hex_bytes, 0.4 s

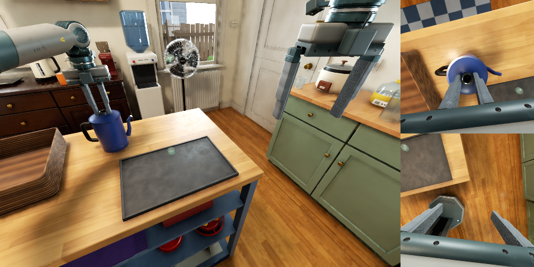R 245 166 320, 0 100 0, 100 0 5, 128. L -391 289 565, 0 100 0, 94 0 35, 33. Base. Camera 466, 0 58 82, 100 0 0

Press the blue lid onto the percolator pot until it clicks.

7FB7FF7FE8008008000007FF7F17FC8008008008CC800800800
